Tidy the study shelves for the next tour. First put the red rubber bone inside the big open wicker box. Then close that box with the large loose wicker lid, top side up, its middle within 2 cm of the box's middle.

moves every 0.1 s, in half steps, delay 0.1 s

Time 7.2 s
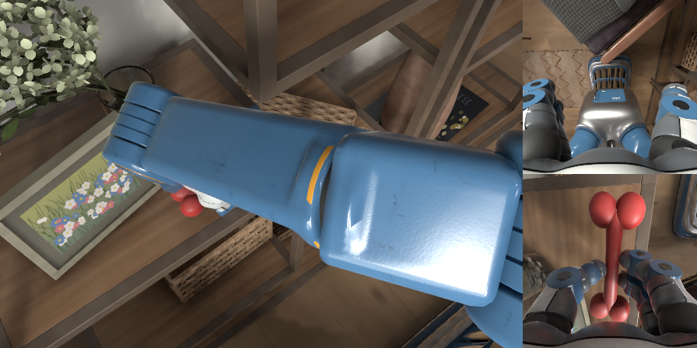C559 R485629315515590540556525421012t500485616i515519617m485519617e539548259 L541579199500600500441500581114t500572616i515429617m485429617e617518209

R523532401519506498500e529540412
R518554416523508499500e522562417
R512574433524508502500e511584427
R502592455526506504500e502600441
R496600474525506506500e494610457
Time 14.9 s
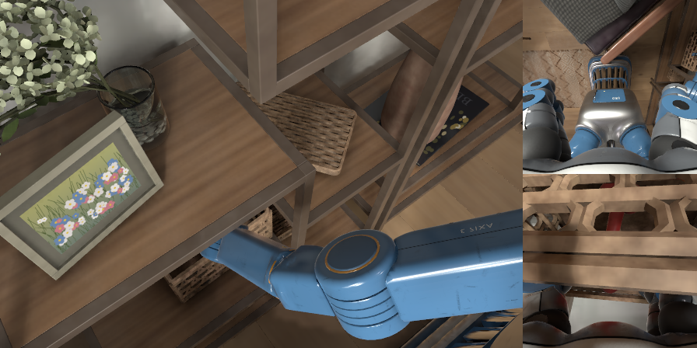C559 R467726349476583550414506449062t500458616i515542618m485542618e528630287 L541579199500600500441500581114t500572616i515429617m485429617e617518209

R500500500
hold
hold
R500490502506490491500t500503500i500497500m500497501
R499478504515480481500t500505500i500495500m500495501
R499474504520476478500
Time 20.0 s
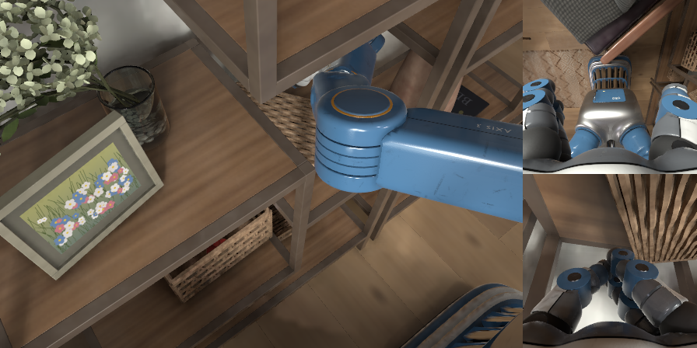C559 R511679419457581541431500428000t500494615i516506619m483504618e527606326 L541579199500600500441500581114t500572616i515429617m485429617e617518209

R499500498
hold
hold
hold
hold
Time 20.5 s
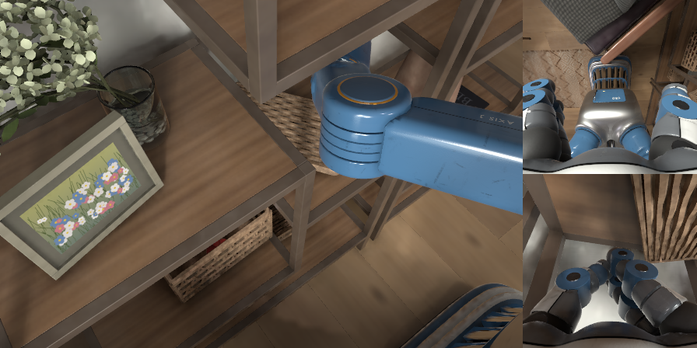C559 R511679419458581540431500428000t500492615i516506619m484505618e527606326 L541579199500600500441500581114t500572616i515429617m485429617e617518209

Rm501501500
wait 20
R500522500
R498544500500502502500
R496548493
R493536484
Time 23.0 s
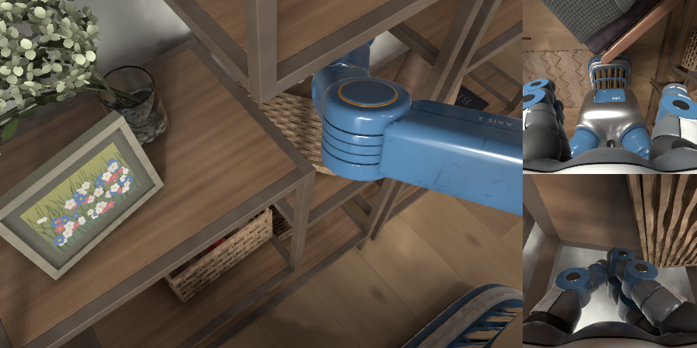C559 R511685419457581541430499428000t500492615i516506619m484504618e528610327 L541579199500600500441500581114t500572616i515429617m485429617e617518209

R489520469
R486506456e483500457
R481500450e482498455
R481500450e484498455
R482500453
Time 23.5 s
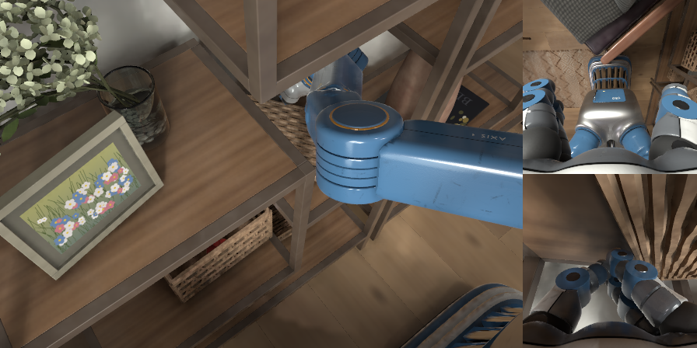C559 R507688409457581541430499428000t500492615i516505618m484505618e524610317 L541579199500600500441500581114t500572616i515429617m485429617e617518209

R482500453
R481500450
R482498453
R486492464
R493482478
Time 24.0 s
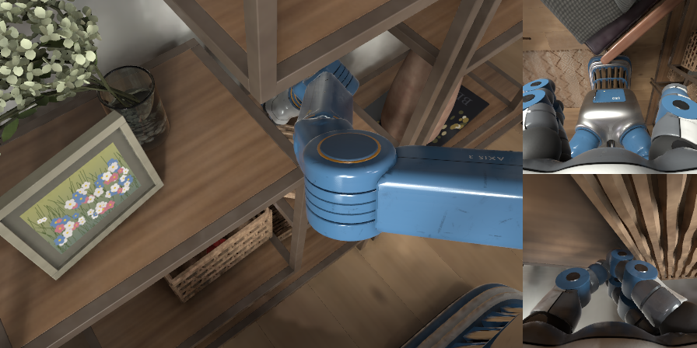C559 R501688396457581541430499428000t500492615i516505618m484505618e521607306 L541579199500600500441500581114t500572616i515429617m485429617e617518209

R497460493
R501446502e494466490
R503462505
R501488502
hold
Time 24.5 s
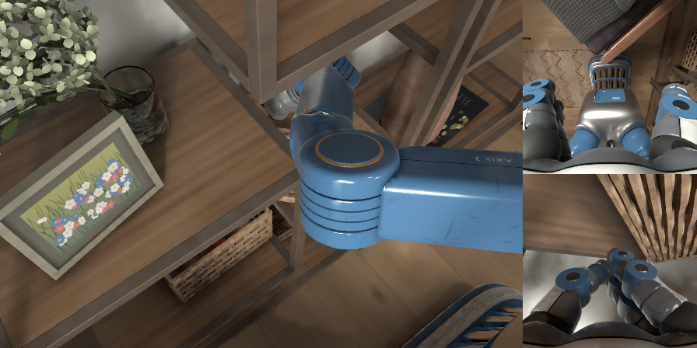C559 R501679395457581541430499428000t500492615i516505618m484505618e520601304 L541579199500600500441500581114t500572616i515429617m485429617e617518209

hold
R500498500
hold
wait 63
R521500474497506514500i499501501
R543500449494514527500t500492502i499508503m501509503
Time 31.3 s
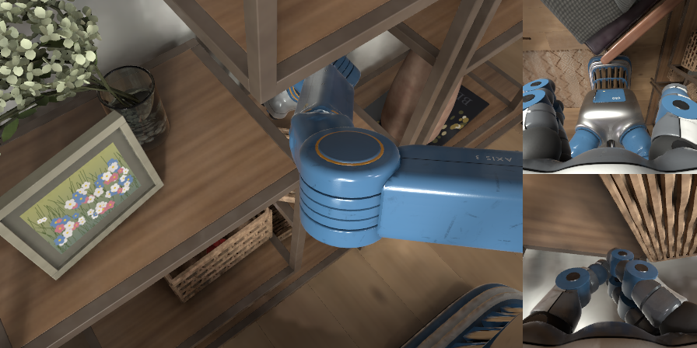C559 R502679395456580541430498429000t500492615i516506618m484505618e519601302 L541579199500600500441500581114t500572616i515429617m485429617e617518209

R554498437493518531500t500479503i499522503m501522503e497500460
R553498434493518531500t500471501i500528500m501529501e499510459
R553500430495516532500t500476499i500526497m500527497
R556498427497516532500
R557496425498518533500
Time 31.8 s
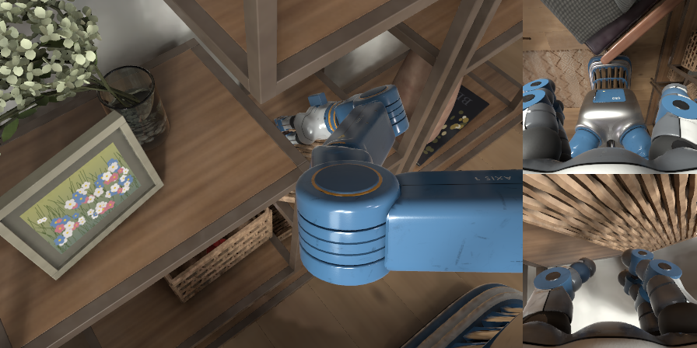C559 R516679376441567545424473441040t500466617i515529619m485528619e519602291 L541579199500600500441500581114t500572616i515429617m485429617e617518209

R553496422498520533500i500506499m500507499
R552496420498520533500e506518456
R550496417497520532500i500502500e508520457
R543500414497520532500t500499500
R535506412497520530500
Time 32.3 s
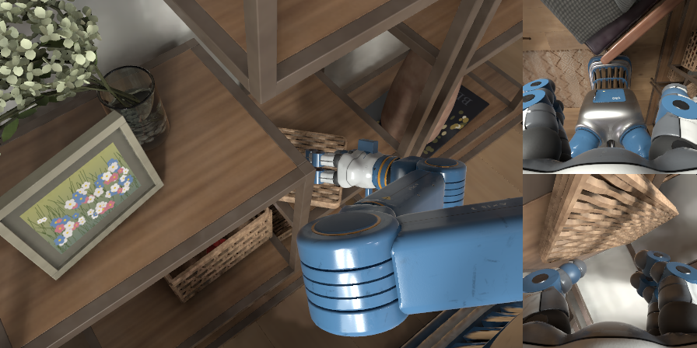C559 R530677352433547557427447457053t500461616i515537617m485537618e520605279 L541579199500600500441500581114t500572616i515429617m485429617e617518209

R520512414495520530500
R505514417493520531500
R487516425493522531500
R473516432493522529500
R460518441493522529500
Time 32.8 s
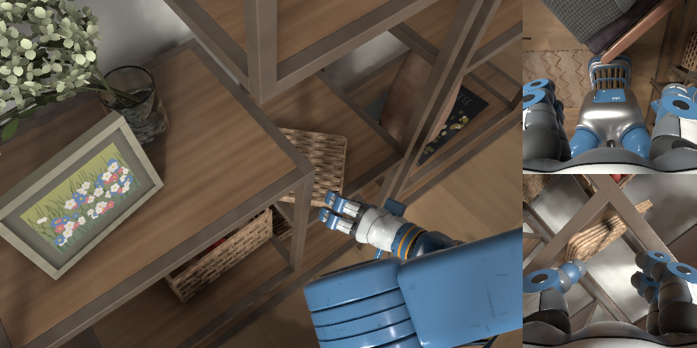C559 R530681330435531569438426474054t500461616i515537617m485538618e522604270 L541579199500600500441500581114t500572616i515429617m485429617e617518209

R452520450495522530500
R448520461496522528500
R445518471494524527500e495494511
R442518484494524527500e494498517
R441518496494524525500
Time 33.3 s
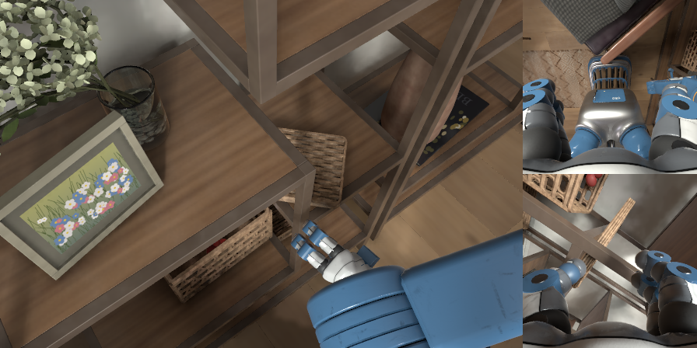C559 R517686321444519580454412489054t500461616i515537617m485538618e522603270 L541579199500600500441500581114t500572616i515429617m485429617e617518209

R444518509492526525500
R447516523492526525500
R449514533493526523500
R452514540493526523500
R453512544493528523500
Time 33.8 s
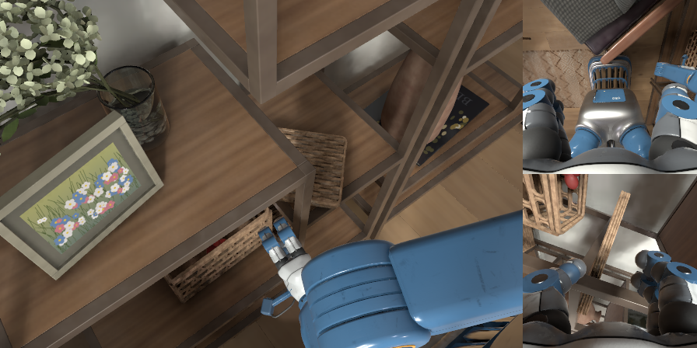C559 R502690326461513591475403503054t500461616i515537617m485538618e521606278 L541579199500600500441500581114t500572616i515429617m485429617e617518209

R454512549493528523500
R455512551491526522500
R459510550491524522500
R476506531494514515500
R493502511
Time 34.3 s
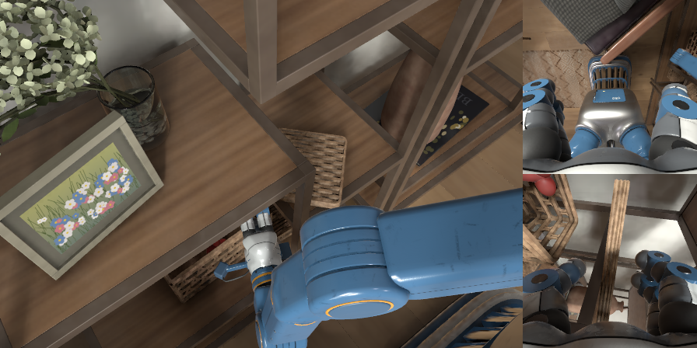C559 R490694340483514598498401514054t500461616i515537617m485538618e521611288 L541579199500600500441500581114t500572616i515429617m485429617e617518209

hold
hold
R496500528500500498500t500503500i500497500m500497500
R491500555t500505500i500495500m500495500
R492500562t500505500i500495500m500495500
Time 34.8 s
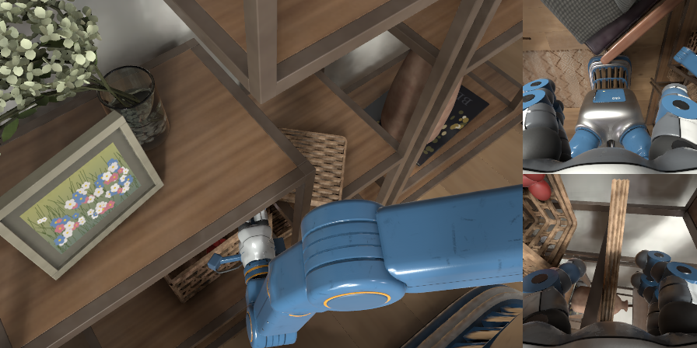C559 R490694344483514598498401514052t500462616i515536617m485537618e521612291 L541579198500600500441500581114t500572616i515429617m485429617e617518209

R492500552t500506500i500495500m500495500
R492500541500498500500t500506500i500495500m500494500
R493500529t500506500i500495500m500494500
R496498516t500506500i500495500m500494500
Rt500506500i500495500m500494500
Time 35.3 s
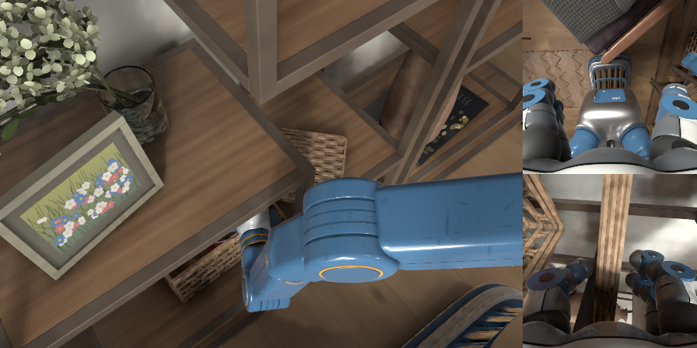C559 R488694355482514597497401514036t500470616i515529618m485529618e521613297 L541579199500600500441500581114t500572616i515429617m485429617e617518209

Rt500506500i500495500m500494500
Rt500506500i500495500m500494500
Rt500506500i500494500m500494500
Rt500506500i500494500m500494500
Rt500506500i500494500m500494500
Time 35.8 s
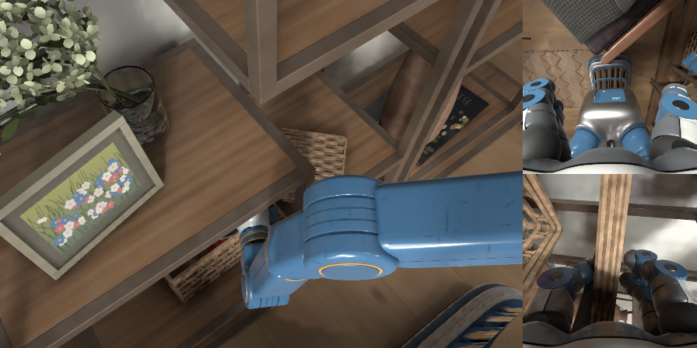C559 R488694356482514597497401514021t500479616i515523618m485521618e521613297 L541579199500600500441500581114t500572616i515429617m485429617e617518209

Rt500506499i500494499m500498499
Rt500506500i500499500
Rt500506500i500500499m500500499
Rt500505500
R500494500504500499500t500506499
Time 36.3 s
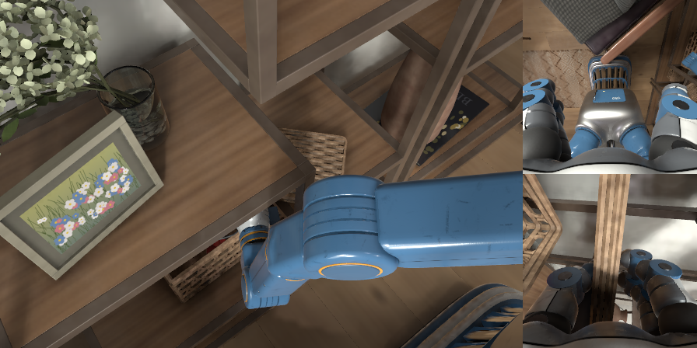C559 R488693356482514597497401514011t500487616i515520618m485520618e521612297 L541579199500600500441500581114t500572616i515429617m485429617e617518209

R500476500511500498500t500504497i500495498m500495498
R499462498517498498500t500509493i500490495m500490495
R493460496519494498500t500513490i500486493m500486493
R480470491518488500500t500513489i500486492m500488493
R467480482516480500500t500512491i501485492m500490494
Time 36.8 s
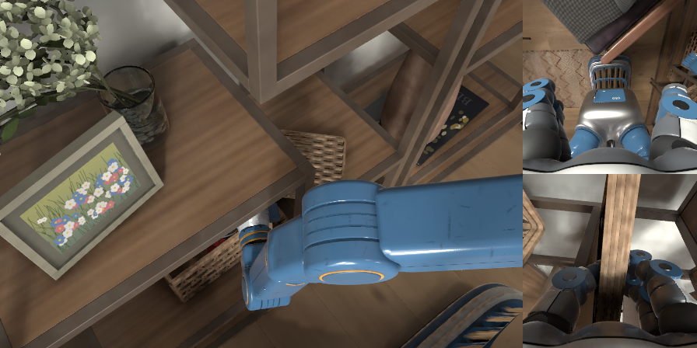C559 R486686355479502598496400501004t500491614i515519617m484516616e521612293 L541579199500600500441500581114t500572616i515429617m485429617e617518209

R459486474515474499500
R452488468512472501500
R451490462510472500500
R452492458510472500500
R454494452510472502500
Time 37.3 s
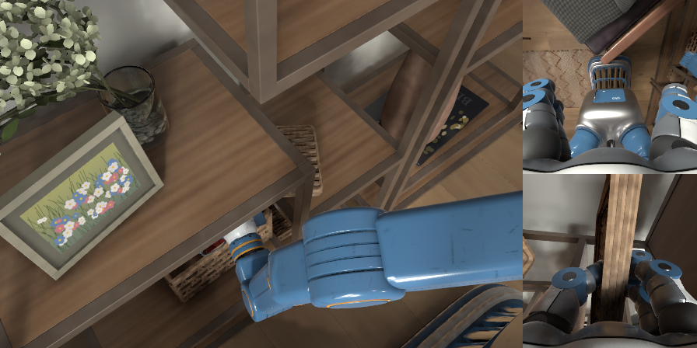C559 R473683346454490588498401488003t500491614i515518617m484516616e522616287 L541579199500600500441500581114t500572616i515429617m485429617e617518209

R453496446510470502500
R453500439510470502500
R455504438507470504500
R458508435505470503500
R463514432505470503500
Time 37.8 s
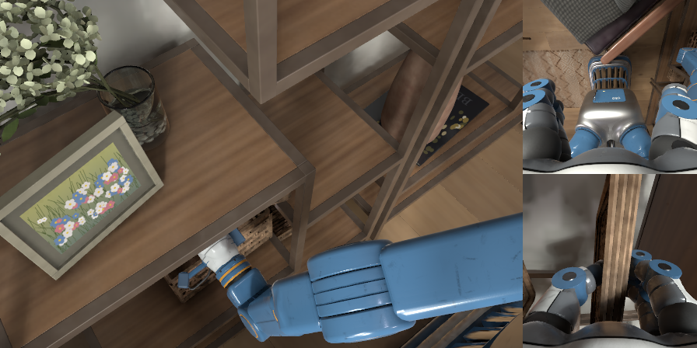C559 R461684331434483573504402481003t500491614i515518617m484516616e525622280 L541579199500600500441500581114t500572616i515429617m485429617e617518209

R475528432501472504500
R488544440496472507500
R503554451492476506500t500511492i501485491m501490494
R516554469491482502500
R524548485494488501500
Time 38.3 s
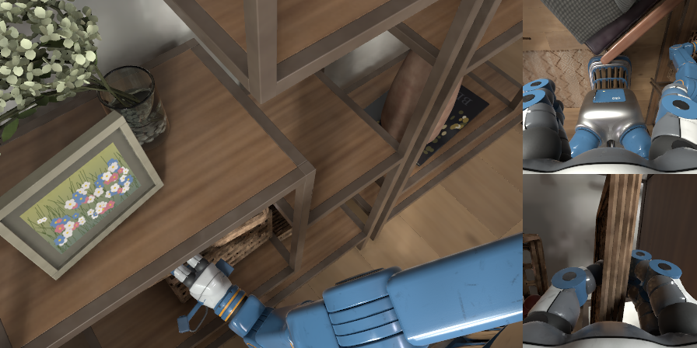C559 R457694316419481556514402486003t500491614i515518617m484516616e531634278 L541579199500600500441500581114t500572616i515429617m485429617e617518209

R527542498496492499500
R530534505497496497500
R532526512501498496500
R535522518503498495500
R537518525506500491500
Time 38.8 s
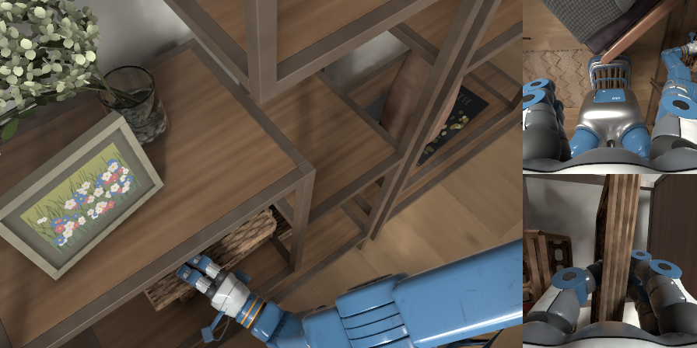C559 R465704316416484552512401489003t500491614i515518617m484516616e534640279 L541579199500600500441500581114t500572616i515429617m485429617e617518209

R530512521506502493500
R514504511
Rt500510493i501484491
R500498500
hold
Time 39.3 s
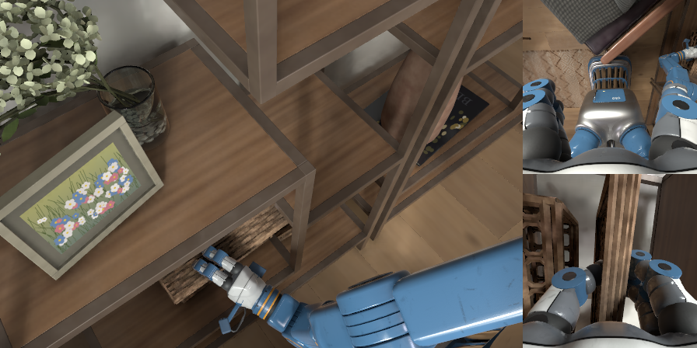C559 R470707319416486552509401487003t500491614i515518617m485516616e534640280 L541579199500600500441500581114t500572616i515429617m485429617e617518209

R500506500499500498500
R500520500497500493500
R502532500494500490500
R502536500492500492500
R500536500492500492500
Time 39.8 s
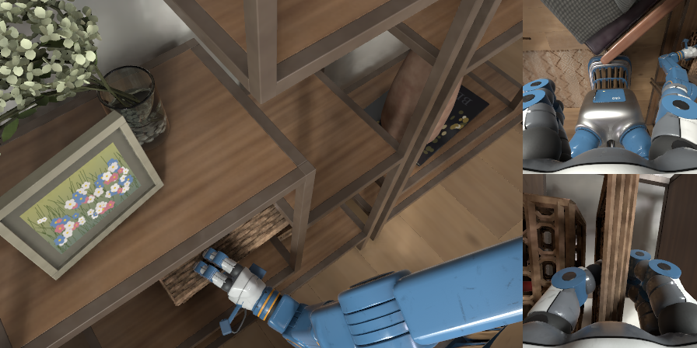C559 R470713319415493552503400491003t500491614i515518617m485516616e536642281 L541579199500600500441500581114t500572616i515429617m485429617e617518209

R500536500492500490500
R502528500494500492500
R507520504495498495500
R509512506
R510504509498500500500
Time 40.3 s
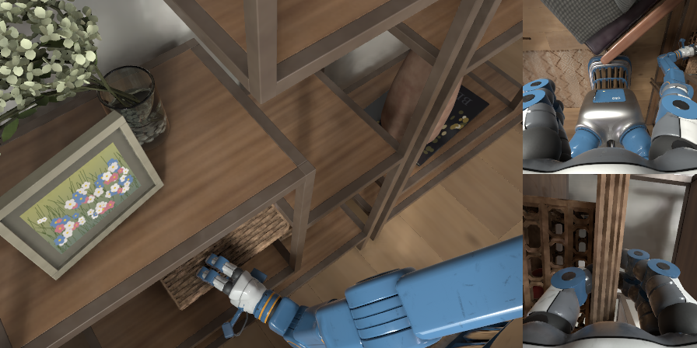C559 R471719320414500552498400497004t500489615i516515616m485515616e538645283 L541579199500600500441500581114t500572616i515429617m485429617e617518209

R508500508
R505500505
hold
hold
hold
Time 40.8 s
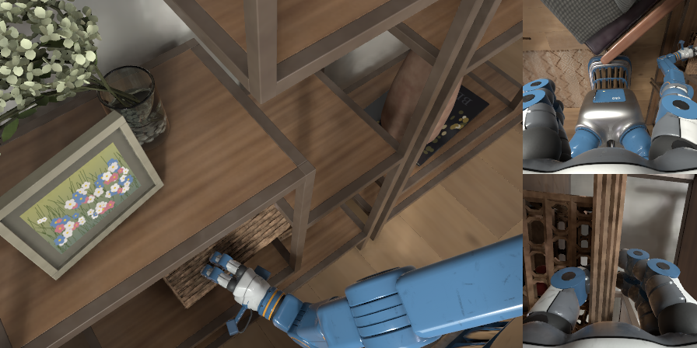C559 R472720321414500552498400497004t500489615i516515616m486515616e538645283 L541579199500600500441500581114t500572616i515429617m485429617e617518209

Rt500507495i500493496m499494497
Rt500501500i500499500m500499500
Rt500499500i500501500m500501500
Rt500499500i500502500m500502500
Rt500498499i500502499m500502499
Rt500498499i500503500m500503500
Rt500489499i500509500m500509500
Rt500482499i499514501m499515501
Rt500481499i499516501m499517501
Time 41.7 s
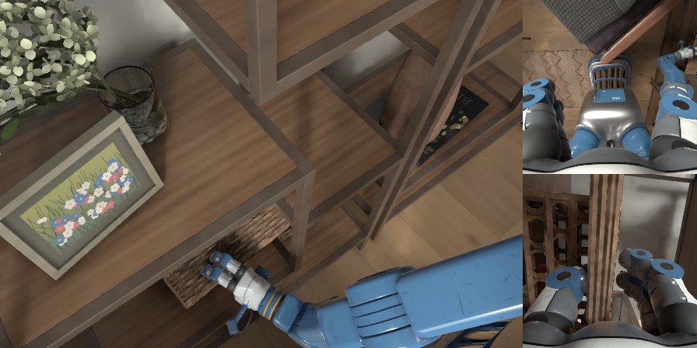C559 R472720321415500552498400497018t500481615i516521616m486521616e538645283 L541579199500600500441500581114t500572616i515429617m485429617e617518209

Rt500486500i499511501m499512501
Rt500493501i500505501m500505501
hold
Ri500501500
hold
hold
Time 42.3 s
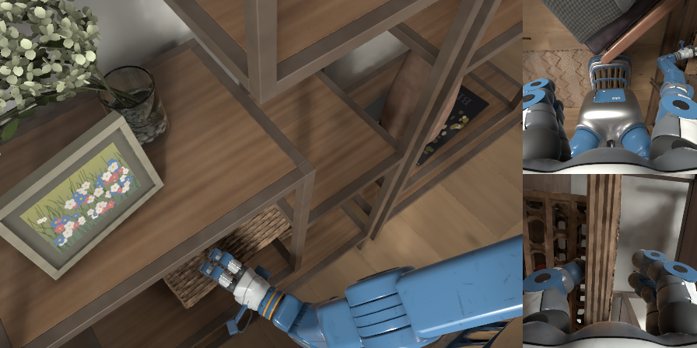C559 R472720321415500552498400497046t500465616i515534617m485534618e538645283 L541579199500600500441500581114t500572616i515429617m485429617e617518209

hold
R502500499
R506500493
R514498483496500499500
R526496469493500494500
R533494463490500489500
R537488472487500487500
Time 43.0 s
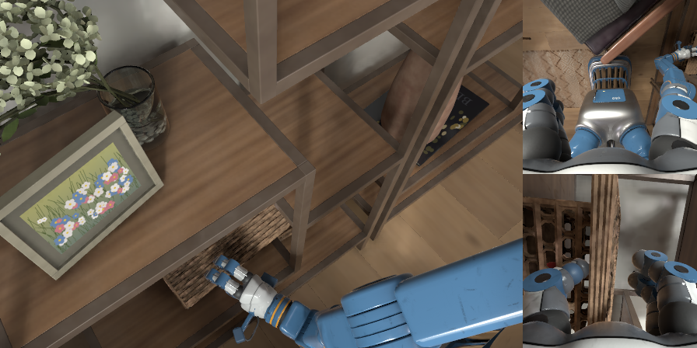C559 R478719314415508552492400503046t500465616i515534617m485534618e535640277 L541579199500600500441500581114t500572616i515429617m485429617e617518209

R539478493485500484500
R540466524487500478500
R531466544489502479500
R508478543493502486500
R487492536
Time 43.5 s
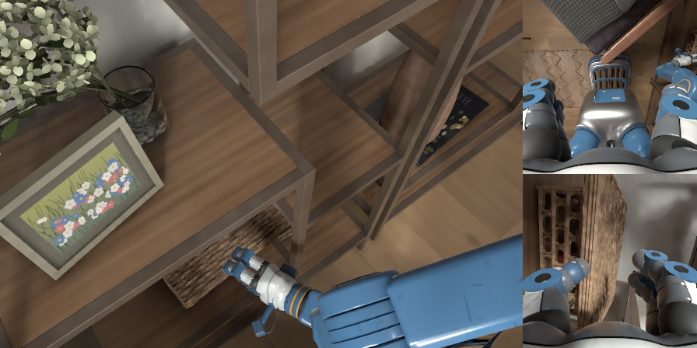C559 R485712321418526550477403513046t500465616i515534617m485534618e526623276 L541579199500600500441500581114t500572616i515429617m485429617e617518209

R480498530
R479498526
R480498524
R480500524
R482500524
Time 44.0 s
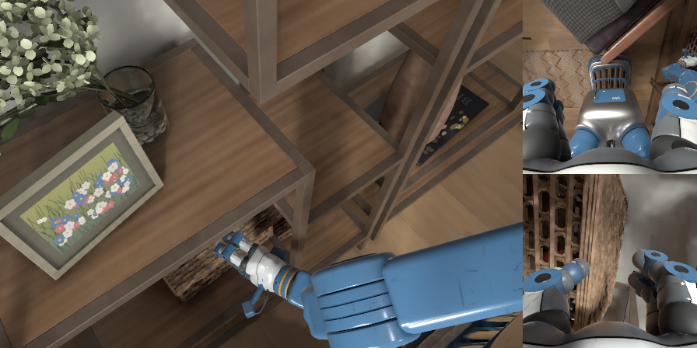C559 R479712328418526550478403513046t500465616i515534617m485534618e525623281 L541579199500600500441500581114t500572616i515429617m485429617e617518209

R485498519
R493498511
R497498503
hold
hold
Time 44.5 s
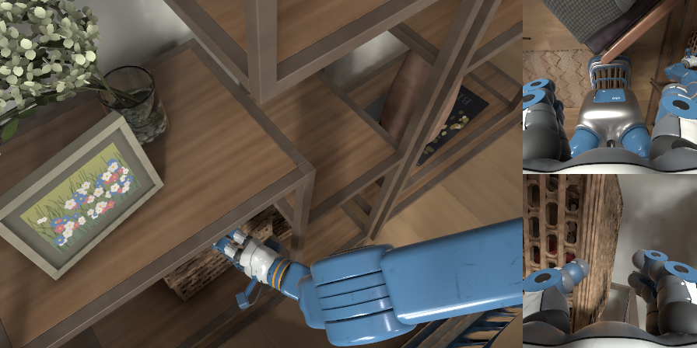C559 R478712330418526550477404513046t500465616i515534617m485534618e525623282 L541579199500600500441500581114t500572616i515429617m485429617e617518209

R524496485
R550492471
R567486460
R572482457e504486458
R578476455e507488454
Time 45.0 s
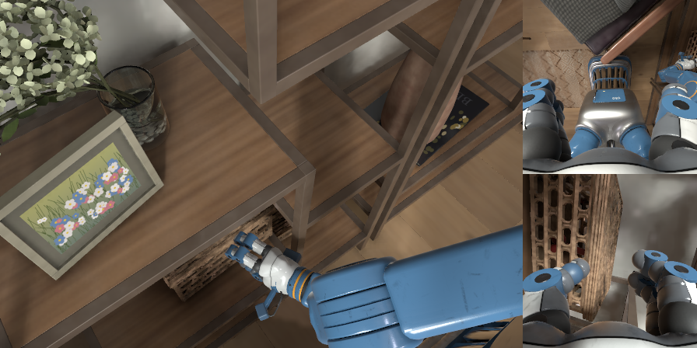C559 R491709322418526550477404513046t500465616i515534617m485534618e525621275 L541579199500600500441500581114t500572616i515429617m485429617e617518209

R578474457
R550484473
R516494492
R500500498
hold
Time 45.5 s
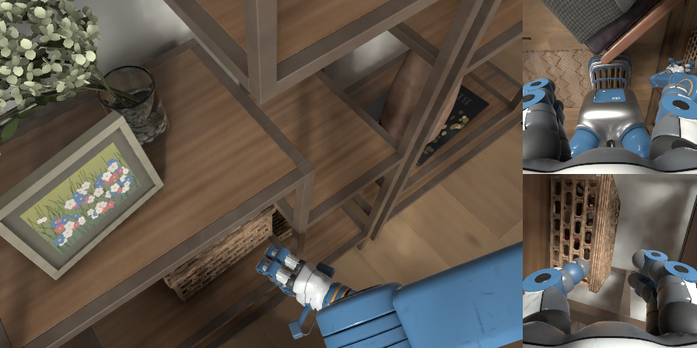C559 R501706315418526550478403513046t500465616i515534617m485534618e526619270 L541579199500600500441500581114t500572616i515429617m485429617e617518209

hold
hold
hold
hold
hold
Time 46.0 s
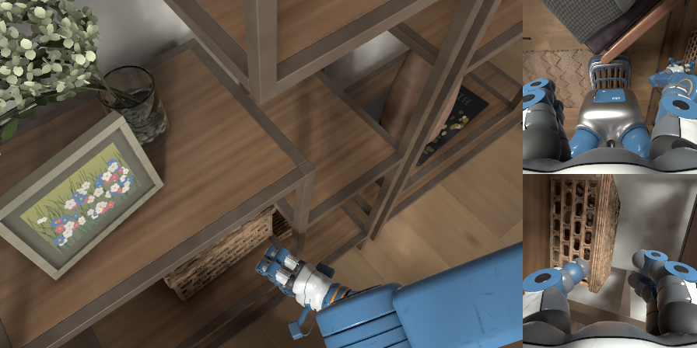C559 R501706315418526550478403513046t500465616i515534617m485534618e526619270 L541579199500600500441500581114t500572616i515429617m485429617e617518209

hold
hold
hold
hold
hold
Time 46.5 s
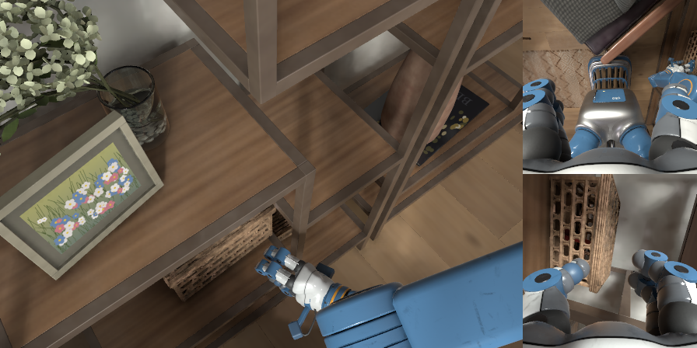C559 R501706315418526550478403513046t500465616i515534617m485534618e526619270 L541579199500600500441500581114t500572616i515429617m485429617e617518209

done
